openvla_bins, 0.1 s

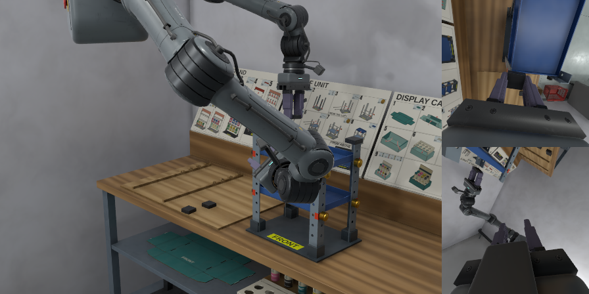R 94 22 1376, -30 -27 92, -70 72 -1, 38. L 218 -99 1783, -1 100 9, -77 5 -64, 34. Base. Camera 754, -1 -96 -28

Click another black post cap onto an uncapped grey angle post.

128 128 128 128 128 128 102 128 130 129 125 128 129 0 128 128 128
